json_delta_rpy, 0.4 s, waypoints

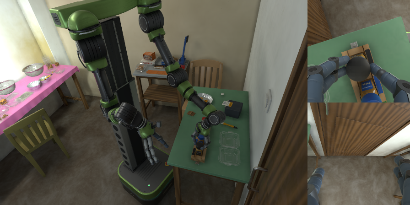R 524 -300 389, 69 -13 -72, 27 -87 41, 126, tips 0 -75 146, 12 74 147, -12 74 147. L 535 37 115, 1 -29 -96, -100 5 -3, 36, tips 0 27 145, 12 -25 146, -12 -27 146. Base. Camera 918 -687 1091, -57 56 -61, 76 64 -11

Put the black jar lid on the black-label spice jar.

{"right": {"position": {"x": 1.1, "y": -0.6, "z": -0.6}, "index": {"index_x": 0.0, "index_y": -0.1, "index_z": 0.0}, "middle": {"middle_x": 0.0, "middle_y": -0.1, "middle_z": 0.0}}, "left": {"position": {"x": -0.6, "y": -0.3, "z": -1.1}, "rotation": {"roll": 0.3, "pitch": 0.5, "yaw": -17.2}, "grip": 0.17, "thumb": {"thumb_x": 0.0, "thumb_y": -10.9, "thumb_z": -2.4}, "index": {"index_x": 0.0, "index_y": 8.4, "index_z": -1.9}, "middle": {"middle_x": 0.0, "middle_y": 7.3, "middle_z": -1.6}}}
